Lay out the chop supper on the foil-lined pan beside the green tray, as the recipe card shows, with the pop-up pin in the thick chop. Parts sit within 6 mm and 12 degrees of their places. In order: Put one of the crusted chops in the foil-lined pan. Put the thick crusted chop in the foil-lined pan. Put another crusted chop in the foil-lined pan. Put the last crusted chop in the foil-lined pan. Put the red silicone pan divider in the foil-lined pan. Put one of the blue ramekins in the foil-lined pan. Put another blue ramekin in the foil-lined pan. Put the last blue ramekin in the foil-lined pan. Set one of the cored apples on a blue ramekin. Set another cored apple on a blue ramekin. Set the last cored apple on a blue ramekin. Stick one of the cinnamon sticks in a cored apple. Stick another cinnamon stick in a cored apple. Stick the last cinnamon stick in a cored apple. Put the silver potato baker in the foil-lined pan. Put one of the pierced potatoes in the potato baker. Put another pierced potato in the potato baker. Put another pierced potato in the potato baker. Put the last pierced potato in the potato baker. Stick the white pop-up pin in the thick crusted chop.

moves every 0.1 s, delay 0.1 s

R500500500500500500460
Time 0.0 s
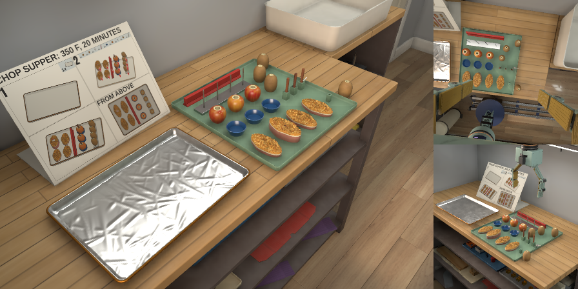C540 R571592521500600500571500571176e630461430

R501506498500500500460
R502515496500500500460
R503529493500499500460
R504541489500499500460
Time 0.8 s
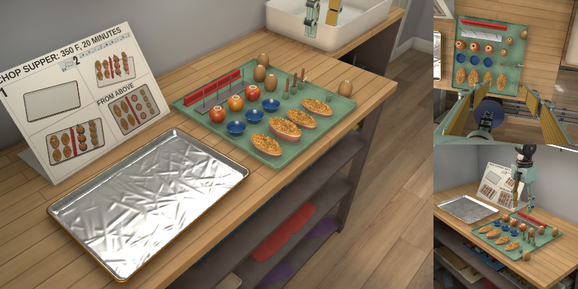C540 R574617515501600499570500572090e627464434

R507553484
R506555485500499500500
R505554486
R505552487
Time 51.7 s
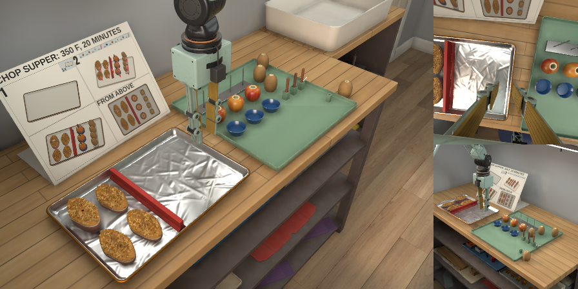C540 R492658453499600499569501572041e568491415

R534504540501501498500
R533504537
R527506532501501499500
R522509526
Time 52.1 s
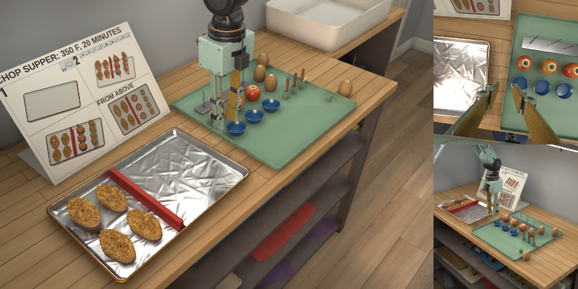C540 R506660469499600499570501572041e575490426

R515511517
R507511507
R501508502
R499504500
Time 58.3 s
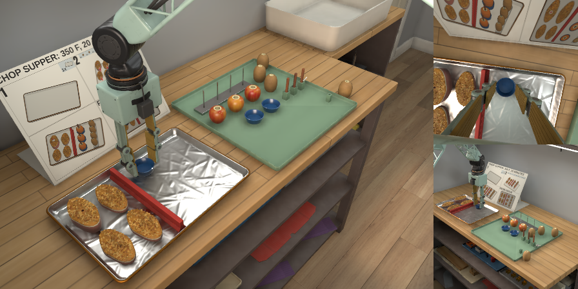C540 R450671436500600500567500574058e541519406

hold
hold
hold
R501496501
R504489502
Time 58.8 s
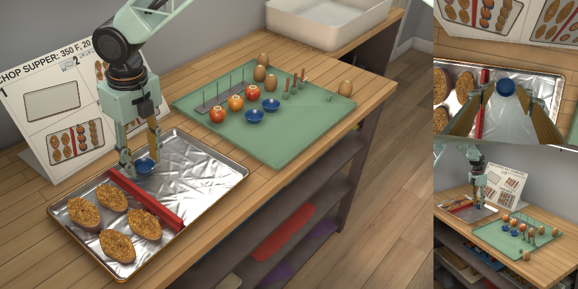C540 R450671436500600500567500574069e541519406

R512485509
R525486518
R537491527
R543491531500501499500
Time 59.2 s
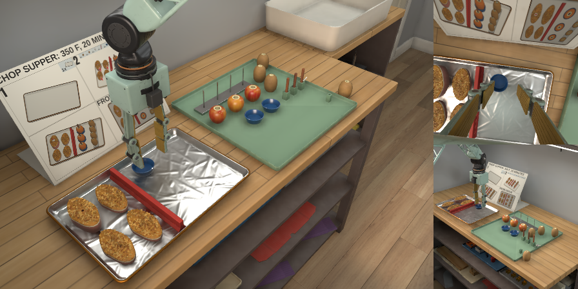C540 R456666441499600501567500574069e545513407

R544493531
R544495531
R545495532500501499500
R545495532
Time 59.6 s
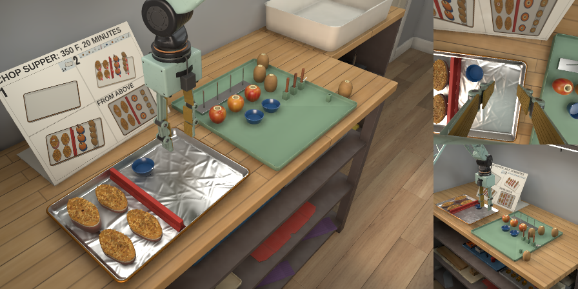C540 R475664454499600501568500574069e556503415

R545495532500501498500
R544496532500501498500
R544497532500501498500
R545497532500501498500
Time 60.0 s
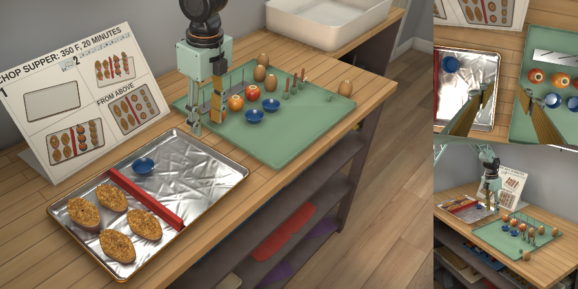C540 R493662467499600500569501573069e567496423

R545498532500501498500
R544498532
R543498532501501499500
R541500530
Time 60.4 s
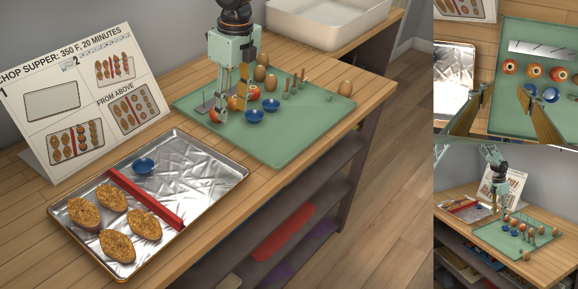C540 R512661480499600500569501572069e577491431

R537502526
R529505521500501498500
R519509514
R509511506
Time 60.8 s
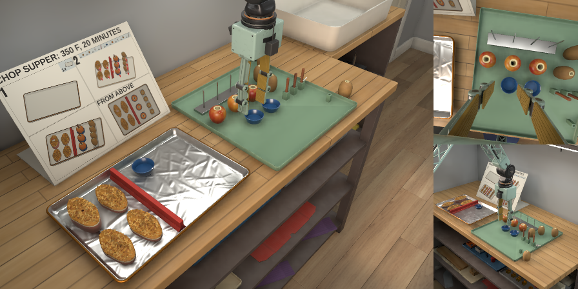C540 R526662490499600499570501571069e585489438

R502509501
R499504499
hold
hold
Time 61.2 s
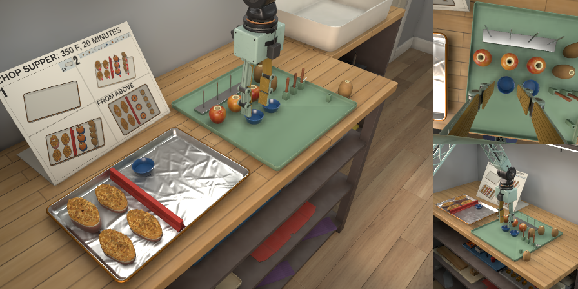C540 R527665491500600500570500571069e585491441

hold
R500500500500500500503
hold
R500505500
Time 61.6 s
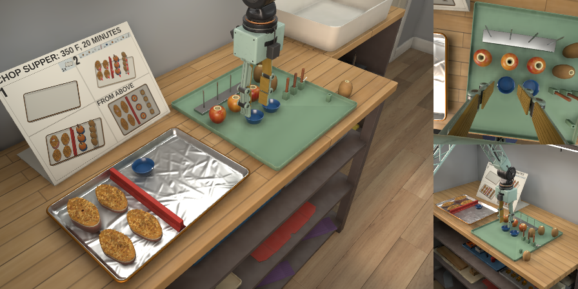C540 R527665491500600500570500571072e585491440

R498512499
R498516499
R498515500
R500509500
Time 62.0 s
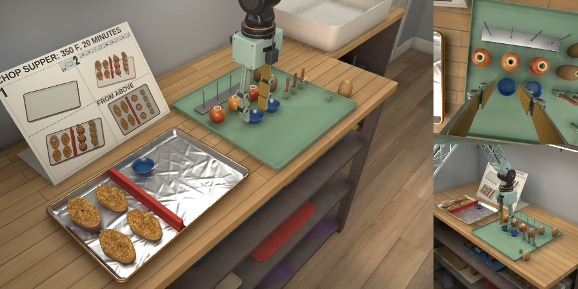C540 R526670491501600500570500571072e583493441

R500504500
hold
hold
hold
R500500500501500500481
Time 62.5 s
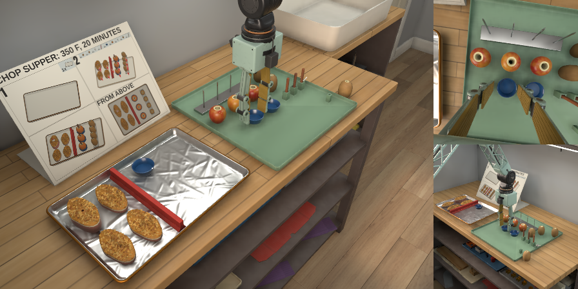C540 R526671491500600500570500571072e582495442

hold
hold
hold
hold
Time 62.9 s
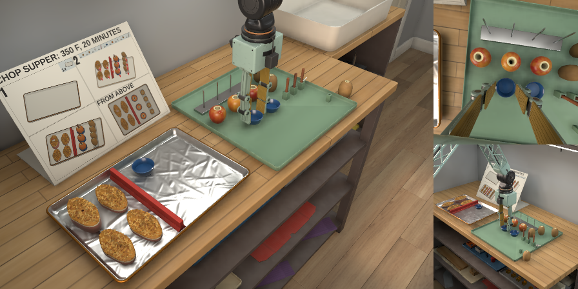C540 R526671491500600501570499571059e582494442

hold
R499496499
R496488496
R488483486
R477484473500499500500
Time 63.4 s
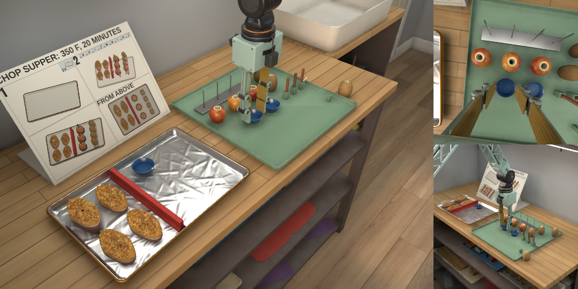C540 R526670490500600501570499571058e582493441

R467489462
R462491458
R461491456499499500500
R462493456
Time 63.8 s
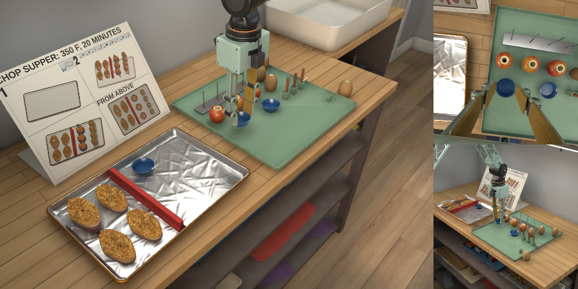C540 R514664477501600502570498572058e577491430

R461493456499499501500
R461494456
R461494455499499501500
R461495456
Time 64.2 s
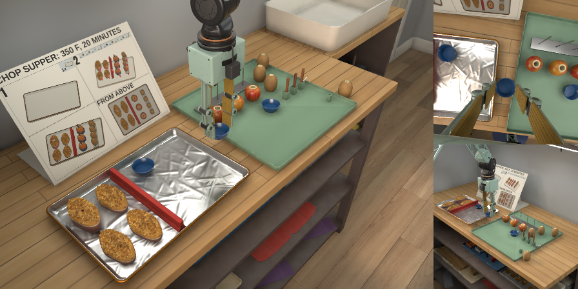C540 R498661459501600502569498572058e569491418

R461496456498499501500
R461496456498499501500
R461497456
R463497458499499502500
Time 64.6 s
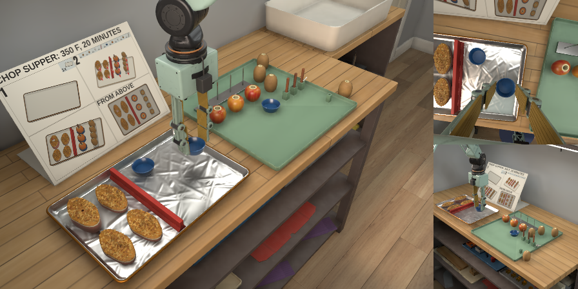C540 R481659440502600501568498573058e561494407

R467500463
R473504469499499501500
R481508479499499501500
R491511491
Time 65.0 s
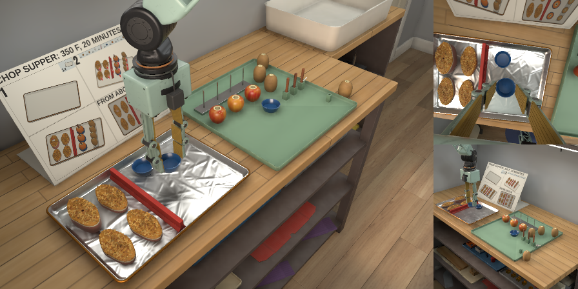C540 R467659425501600501567498574058e553499398

R498509498
R500505501
hold
hold
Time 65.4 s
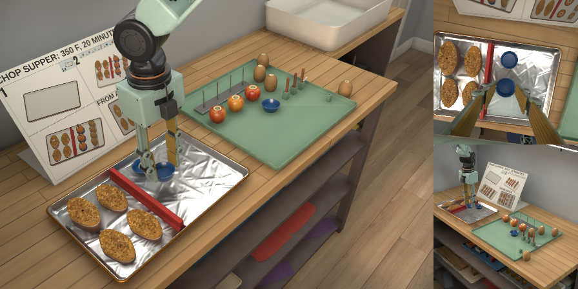C540 R465662422501600500567500574058e551501397

hold
R500507499
R500514499
R500520500
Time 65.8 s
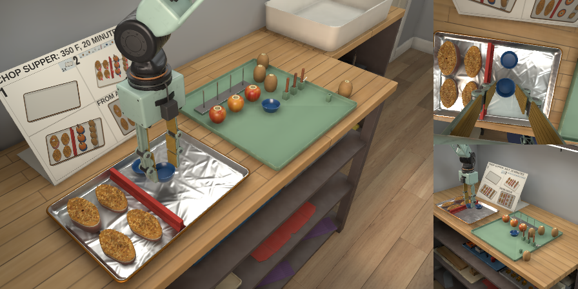C540 R465664422500600500567500574058e551502397

R500519500
R500516500
R500511500
R500504500
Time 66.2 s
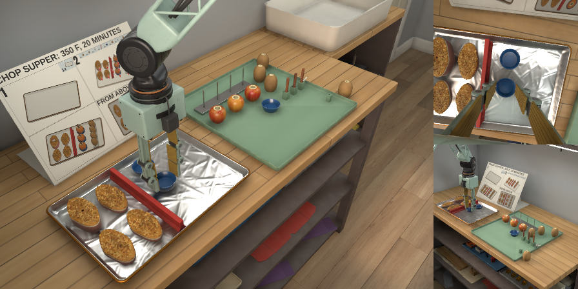C540 R465671422501600500567499574058e548506398

hold
hold
R500501500500500500513
hold
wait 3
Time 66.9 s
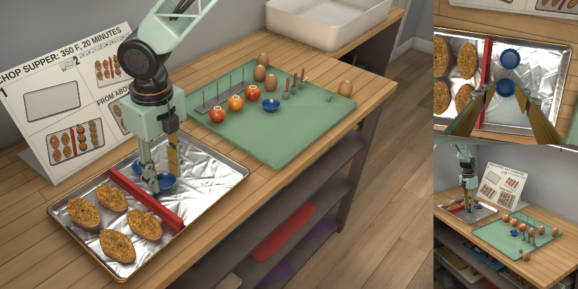C540 R465672422500600500567499574058e547506398

hold
hold
hold
R502495502
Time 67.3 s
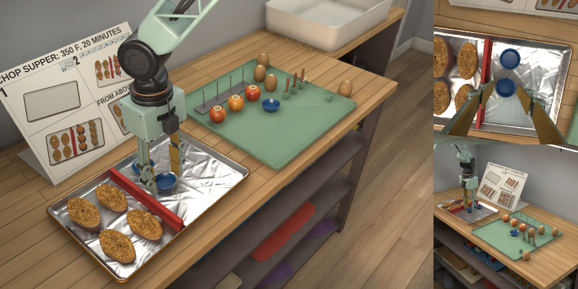C540 R465672422500600500567500574071e547507398

R504488504
R512485513
R523487525
R532492536
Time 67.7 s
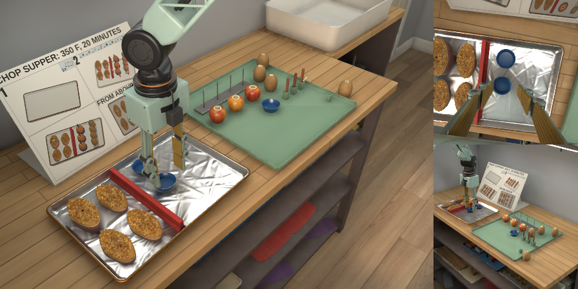C540 R468668425500600501567500574071e550503399

R537493541
R538495542500501500500
R538495543
R538495543500501499500
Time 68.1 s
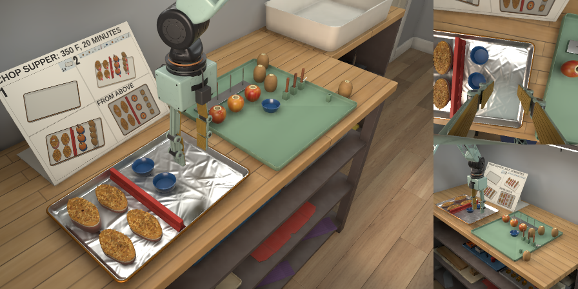C540 R484665442499600500567501574071e559497409

R538497543
R538497543501501498500
R539497542
R538497543501501499500
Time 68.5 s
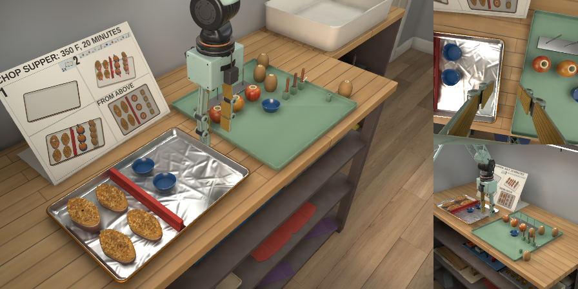C540 R499663460499600500568501573071e568492419

R538498543
R538497543
R538498542501501498500
R539499542
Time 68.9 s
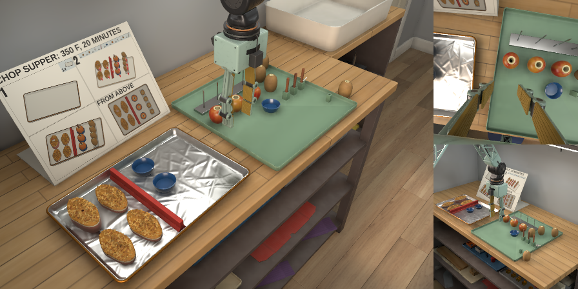C540 R515662477499600499569501573071e578489430

R539499543
R538500542501501499500
R536501540
R532503535501501499500
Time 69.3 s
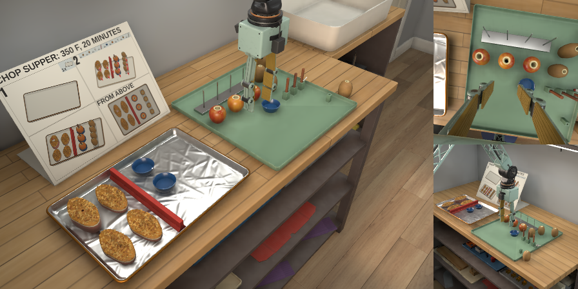C540 R531662495499600499570501572071e588489441

R526505529
R517508520
R508511510
R501509502
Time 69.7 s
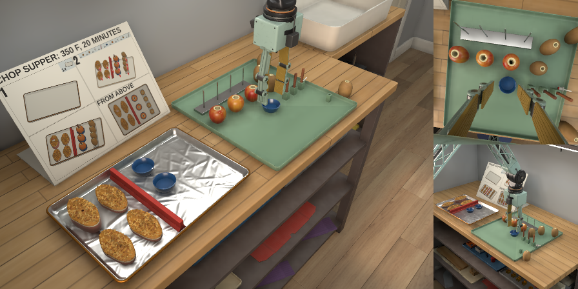C540 R541665505499600499570501571071e594490449

R499505499
hold
R500500500
hold
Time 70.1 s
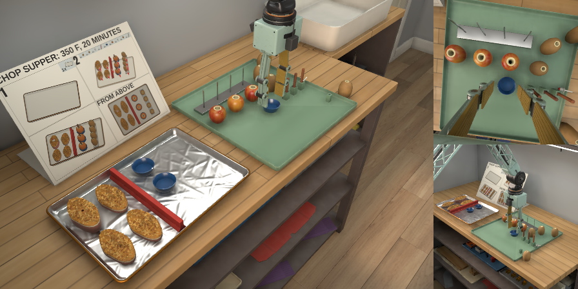C540 R541666505500600500570500571071e593491450

R500504500
R501511501
R501516501
R501515501
R500509500
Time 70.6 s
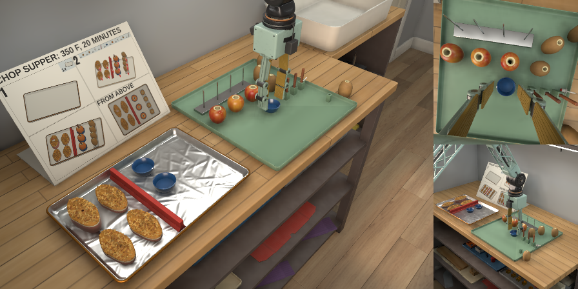C540 R541670506500600500570500571071e592494451

hold
R500501500
hold
hold
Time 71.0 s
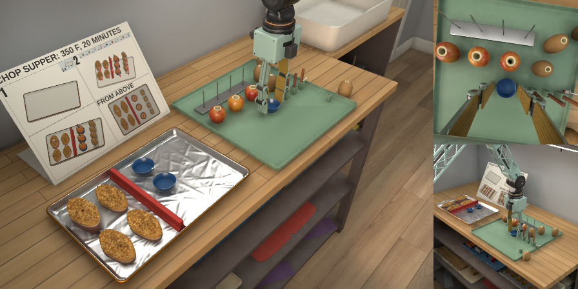C540 R541673506500600500570500571071e591495452

R500500500500500500481
hold
hold
hold
hold
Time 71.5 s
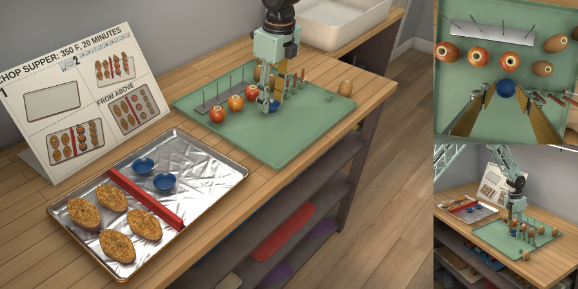C540 R541673506500600500570500571059e591495452

hold
R499496498
R497488495
R491484485
R482485470
